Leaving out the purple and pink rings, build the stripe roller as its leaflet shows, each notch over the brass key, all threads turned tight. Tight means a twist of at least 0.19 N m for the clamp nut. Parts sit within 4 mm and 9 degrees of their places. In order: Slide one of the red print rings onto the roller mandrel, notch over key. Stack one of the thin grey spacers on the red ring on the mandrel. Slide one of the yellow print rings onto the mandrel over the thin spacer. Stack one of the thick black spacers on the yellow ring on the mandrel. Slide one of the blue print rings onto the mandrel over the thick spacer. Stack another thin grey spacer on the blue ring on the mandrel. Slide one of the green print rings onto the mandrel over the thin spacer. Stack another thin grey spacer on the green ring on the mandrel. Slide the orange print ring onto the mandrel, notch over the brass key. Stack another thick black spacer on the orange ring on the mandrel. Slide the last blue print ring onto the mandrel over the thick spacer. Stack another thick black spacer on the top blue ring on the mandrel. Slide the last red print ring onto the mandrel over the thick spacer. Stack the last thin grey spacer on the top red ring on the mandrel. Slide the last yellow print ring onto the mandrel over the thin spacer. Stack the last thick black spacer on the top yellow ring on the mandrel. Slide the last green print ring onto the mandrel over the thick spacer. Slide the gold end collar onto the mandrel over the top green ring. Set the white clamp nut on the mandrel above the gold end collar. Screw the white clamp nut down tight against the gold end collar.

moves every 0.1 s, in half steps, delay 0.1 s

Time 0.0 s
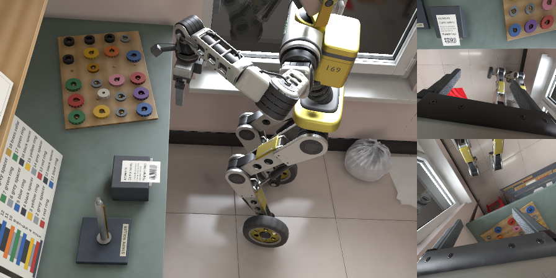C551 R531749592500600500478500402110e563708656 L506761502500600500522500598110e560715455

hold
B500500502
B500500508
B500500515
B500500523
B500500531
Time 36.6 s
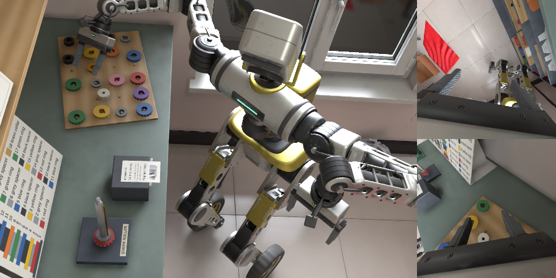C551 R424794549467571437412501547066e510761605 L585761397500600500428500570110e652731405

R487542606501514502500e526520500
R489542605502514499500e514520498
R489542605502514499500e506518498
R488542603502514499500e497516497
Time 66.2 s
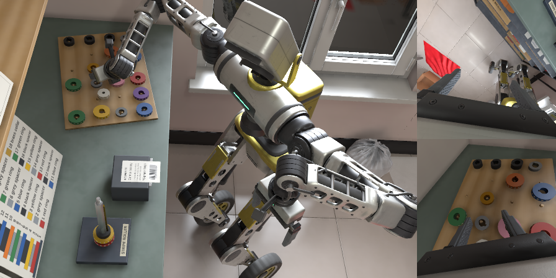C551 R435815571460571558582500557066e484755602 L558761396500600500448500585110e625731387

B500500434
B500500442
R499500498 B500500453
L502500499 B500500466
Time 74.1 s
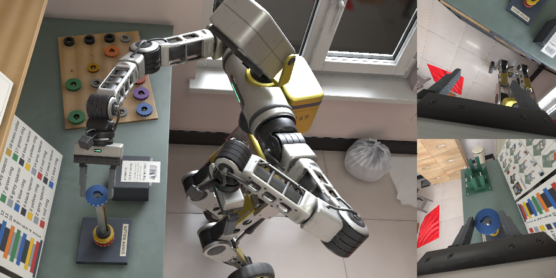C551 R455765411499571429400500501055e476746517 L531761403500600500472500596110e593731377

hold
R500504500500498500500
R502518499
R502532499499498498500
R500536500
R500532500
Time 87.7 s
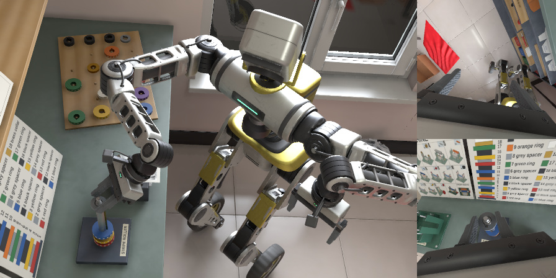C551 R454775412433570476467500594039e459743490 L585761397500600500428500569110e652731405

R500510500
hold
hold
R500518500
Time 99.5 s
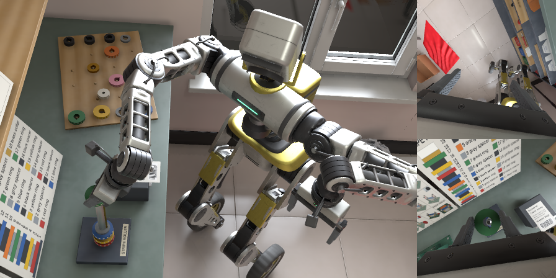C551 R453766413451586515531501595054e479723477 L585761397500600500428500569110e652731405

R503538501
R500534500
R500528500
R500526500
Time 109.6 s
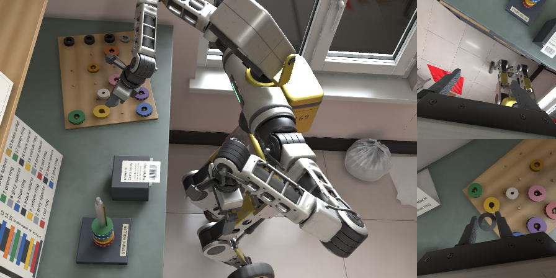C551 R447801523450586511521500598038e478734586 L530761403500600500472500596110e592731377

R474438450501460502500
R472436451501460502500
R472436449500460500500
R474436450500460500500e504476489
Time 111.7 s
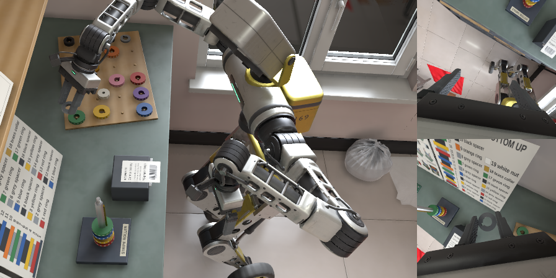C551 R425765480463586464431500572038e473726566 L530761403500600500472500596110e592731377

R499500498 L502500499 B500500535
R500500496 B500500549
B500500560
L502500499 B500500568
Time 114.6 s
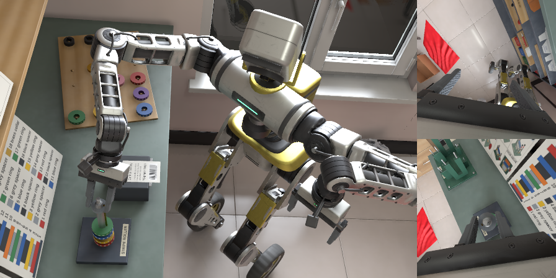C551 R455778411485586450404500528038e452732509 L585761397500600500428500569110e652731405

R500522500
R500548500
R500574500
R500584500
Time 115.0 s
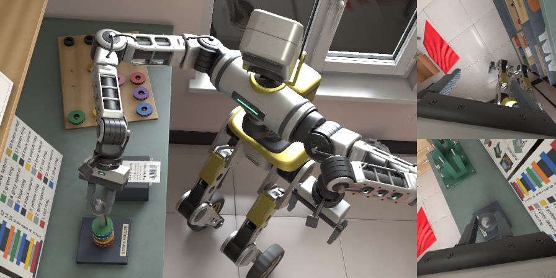C551 R455783411485586451404500528038e452734509 L585761397500600500428500569110e652731405

R500580500
R500564500e498522494
R500542500
R500526500500500500511
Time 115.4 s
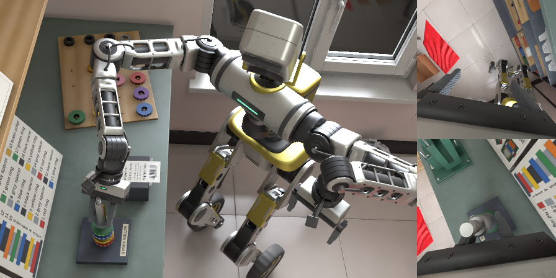C551 R455799411485586451404500528038e451741508 L585761397500600500428500569110e652731405

R500512500
R500504500
hold
hold
hold
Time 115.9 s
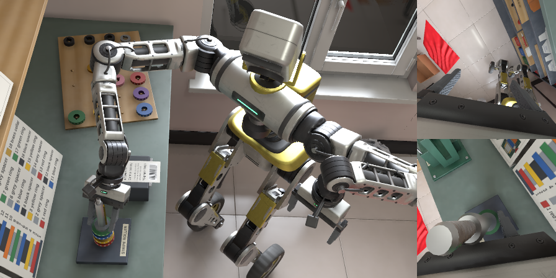C551 R455803411485586451404500528049e451742508 L585761397500600500428500569110e652731405

R506492524
R514484553500500500516
R520478581
R522480597500498500500
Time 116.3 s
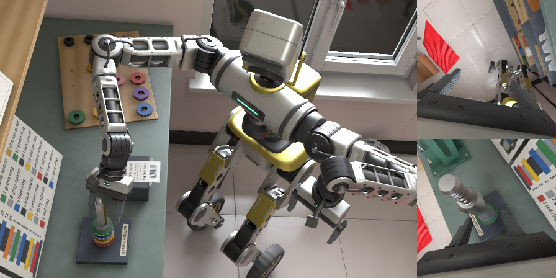C551 R457800418485586450404500528065e449741513 L585761397500600500428500569110e652731405

R516484608499494498500
R507492612502492499500e495502615
R497502615502488499500e506508619
R492508612502486499500
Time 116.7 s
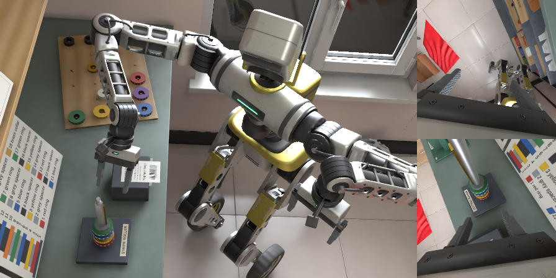C551 R460798441488586450403500524065e447740534 L585761397500600500428500569110e652731405

R488512614502484499500
R485512613500484500500
R485514613500484500500
R485514613502484499500
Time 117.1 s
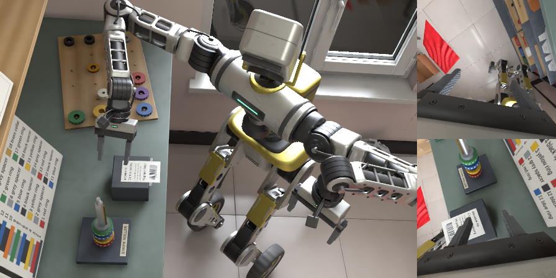C551 R457800465493585448401500513065e452746561 L585761397500600500428500569110e652731405

R485514613502484499500
R485514613502484499500
R485514613502484499500e594548586
R485512611500484500500e593542569
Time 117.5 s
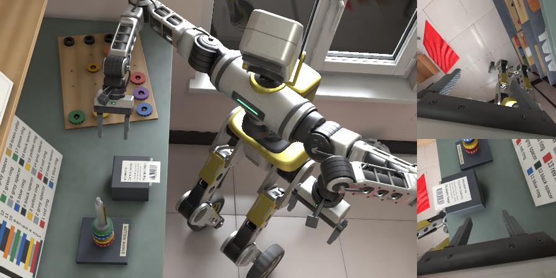C551 R454803489500586449400500501065e469755585 L585761397500600500428500569110e652731405

R485512611500484500500e592536556
R484514614503484501500e586534543
R483512612500484500500
R484514614502484499500
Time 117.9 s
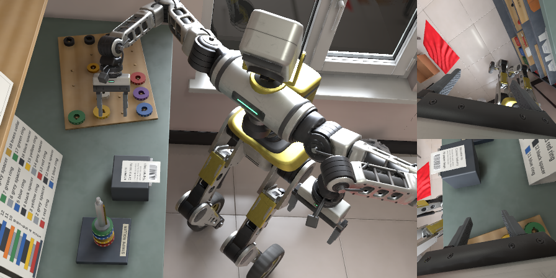C551 R451805513506585448401500489065e489764598 L585761397500600500428500569110e652731405

R484514614502484499500
R484514614502484499500e547512513
R484514614501484502500e535512507
R485514613501484502500e528508505
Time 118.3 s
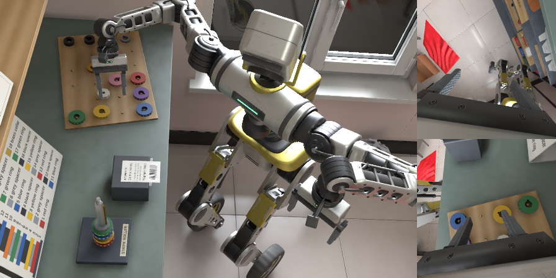C551 R448808537512585449402500478065e502767602 L585761397500600500428500569110e652731405

R485514613502484499500e514502503
R483512612502484499500
R483512612503484501500
R484514614503484501500
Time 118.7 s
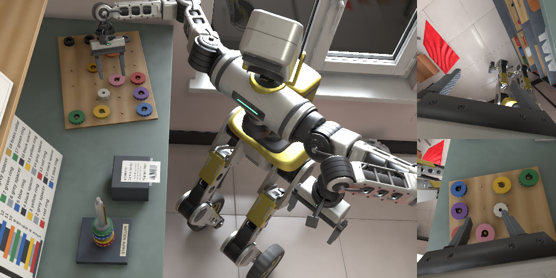C551 R445811561517585451406500467065e506768603 L585761397500600500428500569110e652731405

R484514614502484499500e474468500
R483514612502484499500e469458498
R483512607503484501500e458462494
R484512600503486501500e454462489
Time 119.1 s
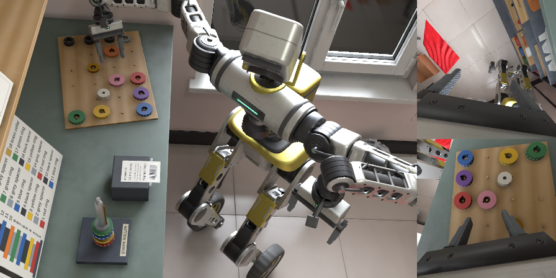C551 R442813585523585453410500456065e502762603 L585761397500600500428500569110e652731405

R485510582503488501500e449474487
R487508562502492499500
R491506541502494499500
R494504527503496501500
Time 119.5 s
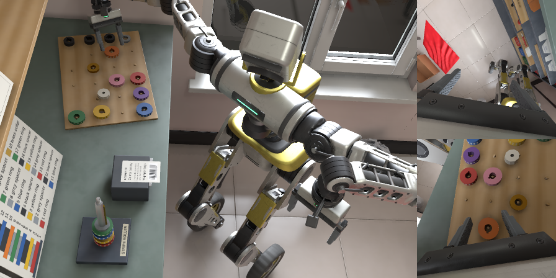C551 R439815602526585455414500450065e491757600 L585761397500600500428500569110e652731405

R496502517
R498502510502498499500
hold
hold
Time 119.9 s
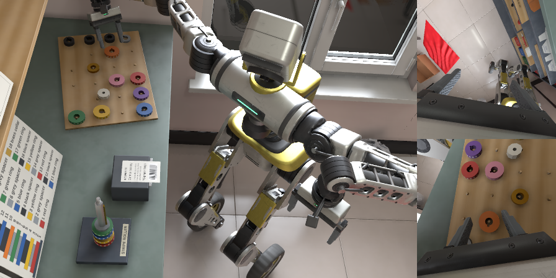C551 R439815604527586456414500448065e489757599 L585761397500600500428500569110e652731405

R498500501
hold
hold
R500516500
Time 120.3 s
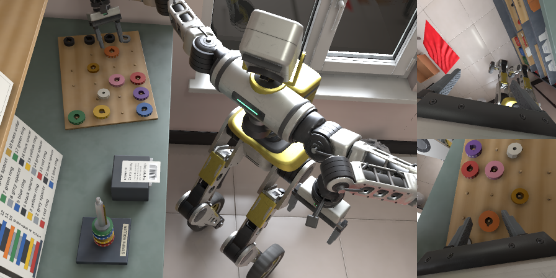C551 R439816604527586456414500448065e489757599 L585761397500600500428500569110e652731405

R500532500
R498540501
R498538501499500503500
R498528501
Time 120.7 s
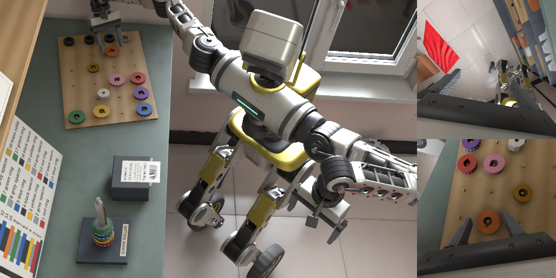C551 R439822604527586456414500448065e488758598 L585761397500600500428500569110e652731405

R500518500
R500508500
hold
hold
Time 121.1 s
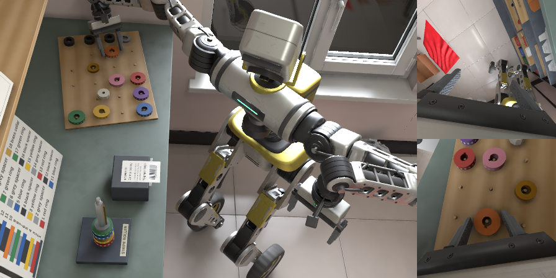C551 R439825604526586456414499448065e487760598 L585761397500600500428500569110e652731405

R500500500500500500460
R500500500500500500460
R500500500500500500460
R500500500500500500490
R500500500500500500490
R500500500500500500490
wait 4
R499476498
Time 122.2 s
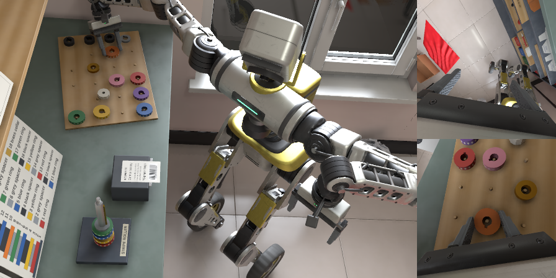C551 R439825604526586456414499448054e487760598 L585761397500600500428500569110e652731405

R500452489500502500500
R504438463500510500500
R507438436500518500500
R507446414500522500500e560494522
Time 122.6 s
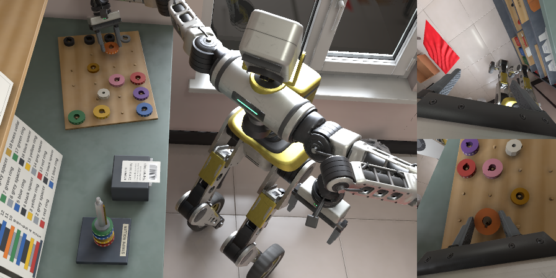C551 R439817601525586455413499451054e491757600 L585761397500600500428500569110e652731405

R507458399499526498500
R506466393497528499500
R508470392497528499500
R508470392498528501500
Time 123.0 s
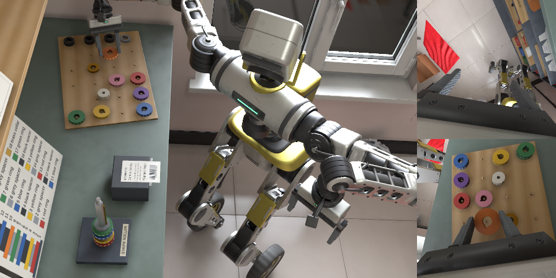C551 R440807578515586452405500470054e505755604 L585761397500600500428500569110e652731405

R508470392498528501500e524498505
R509470394497528499500e514498503
R507472395497528499500e503496501
R506472393498528501500e495492498
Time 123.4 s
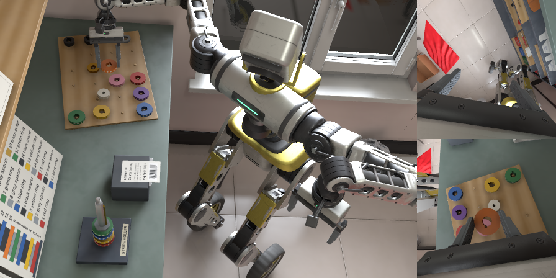C551 R442801558506586450401500487054e508754605 L585761397500600500428500569110e652731405

R506470393498528501500e487492499
R507470395498528501500e479488496
R507472395499528498500e465486493
R507470395499528498500e452488490
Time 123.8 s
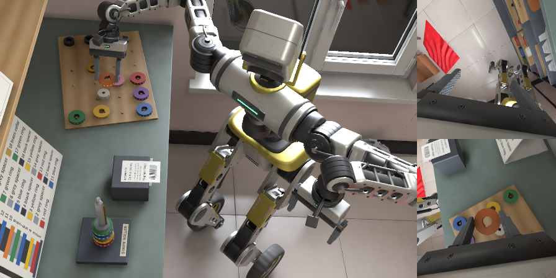C551 R444795536495586449400499507054e506752605 L585761397500600500428500569110e652731405

R508470397497528499500
R508470397498530501500
R508470397500530500500
R508470397500528500500
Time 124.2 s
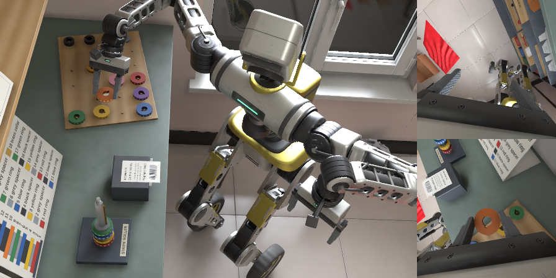C551 R445789514485586451404499528054e493749601 L585761397500600500428500569110e652731405

R508470397497528499500
R508472397497528499500
R508472397500528500500
R508470397500530500500
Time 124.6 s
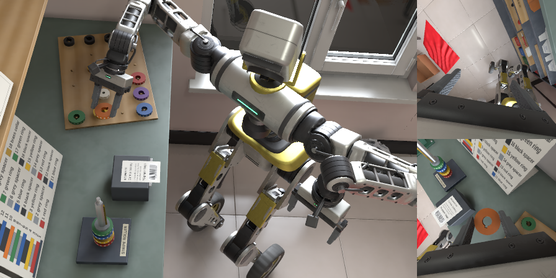C551 R447782492476586454411500546054e470750587 L585761397500600500428500569110e652731405

R508470397498530501500e410508362 Le500500500
R508470397498528501500
R508470397500526500500
R510472396499528498500
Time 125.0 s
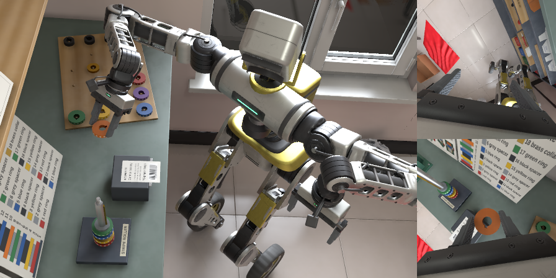C551 R449776470466586461423499564054e451752558 L585761397500600500428500569110e652731405

R510472396498528501500
R510470398498526501500
R510470398500526500500e511464373
R510474398500526500500e523448386
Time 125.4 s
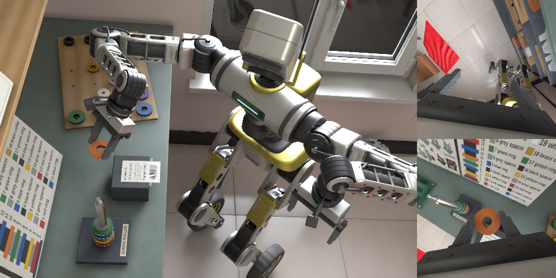C551 R451769445459586469440500580054e447746521 L585761397500600500428500569110e652731405

R510478398498524501500e532454393
R510484402498522501500
R508492412498518501500
R506500428498512501500
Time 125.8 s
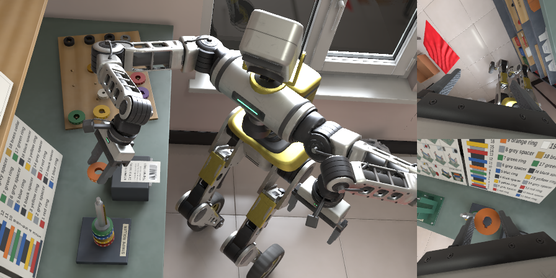C551 R453765424454586477455499589054e455739499 L585761397500600500428500569110e652731405

R505504446498506501500
R504506463500504500500
R501504478
R501502487
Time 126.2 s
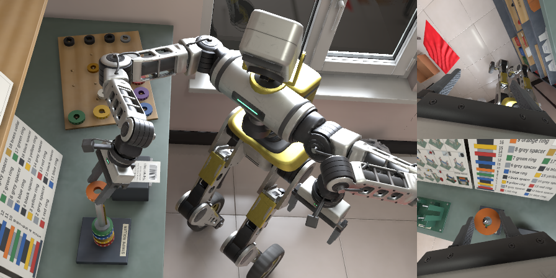C551 R454766414452586480460499592054e459738492 L585761397500600500428500569110e652731405

R501502491
hold
hold
hold
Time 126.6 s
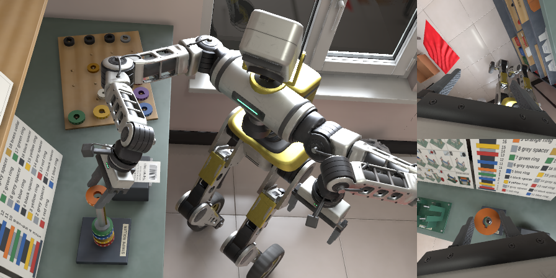C551 R454766412452586480460499592054e460738490 L585761397500600500428500569110e652731405

hold
R500518500497502499500
R500534500
R500538500
R501532502
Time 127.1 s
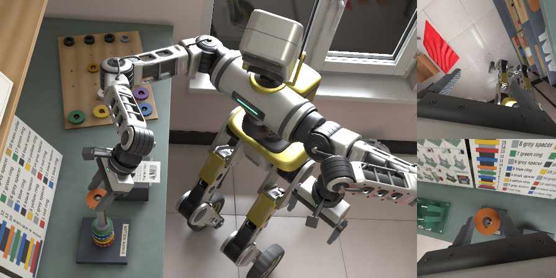C551 R454771412453586479461501592054e460740490 L585761397500600500428500569110e652731405

R500528500
R500526500
R500522500
R500516500
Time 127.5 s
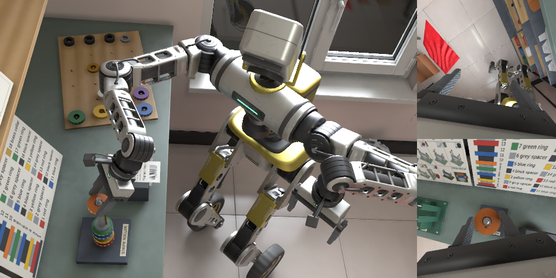C551 R454776412453586479461501592054e459744491 L585761397500600500428500569110e652731405

R500508500
hold
hold
R500522500
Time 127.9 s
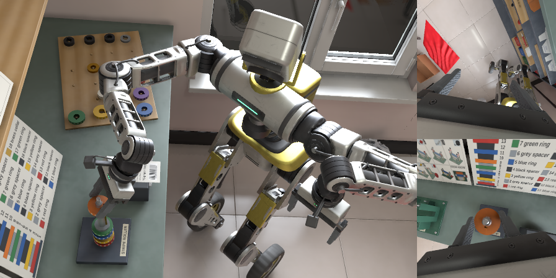C551 R454778412453586479461501592054e458745491 L585761397500600500428500569110e652731405

R500544500
R500568500
R500576500
R500572500
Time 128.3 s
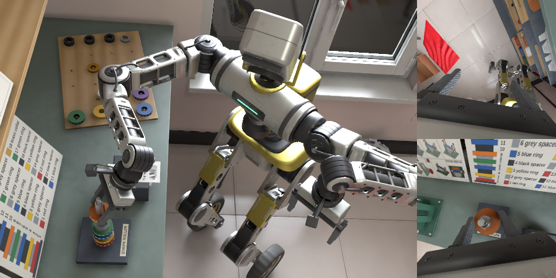C551 R454789412453586479461501592054e458749492 L585761397500600500428500569110e652731405

R500558500
R500540500
R501524497500500500511
hold
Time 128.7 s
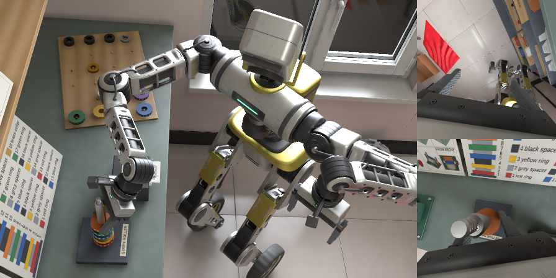C551 R454800412453586479461501592054e457755492 L585761397500600500428500569110e652731405

R500502500
hold
hold
hold
R521492508
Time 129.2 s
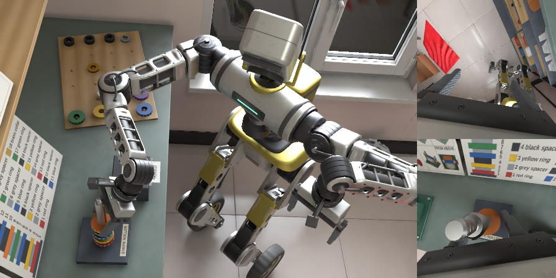C551 R454800412453586479461501592065e457756492 L585761397500600500428500569110e652731405

R543482519502500499500
R553474527
R545476535501504502484
R523486560499514503500
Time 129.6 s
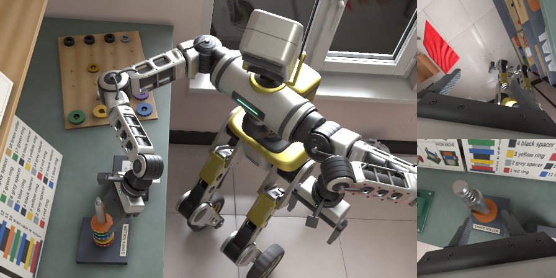C551 R461797415453586480461500592065e457755492 L585761397500600500428500569110e652731405

R500496585499522503500e472486547
R479504603501526502500e468474566
R466508608501530502500e470464572
R460512611501532502500e474464576
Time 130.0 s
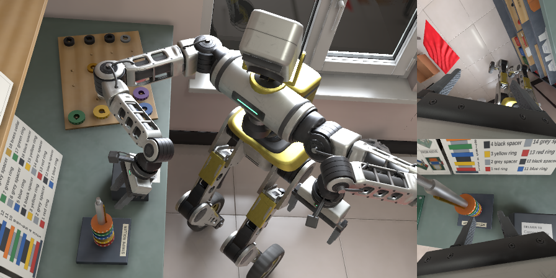C551 R462795432449584485473500596049e453751501 L585761397500600500428500569110e652731405

R460512611500532504500e478470579
R460512611502530504500e481488582
R460512611501530502500e485504587
R459512611501532502500e490518589
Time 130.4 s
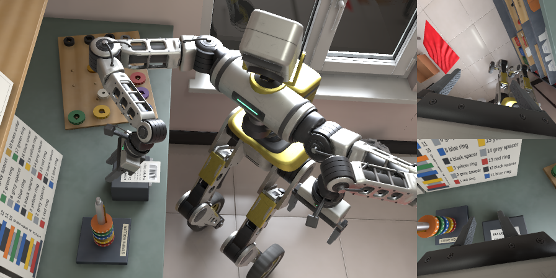C551 R454798455444583497495500600049e447746518 L585761397500600500428500569110e652731405

R460512611502532504500
R460512609502530504500
R462512608502530504500
R462512608502532504500
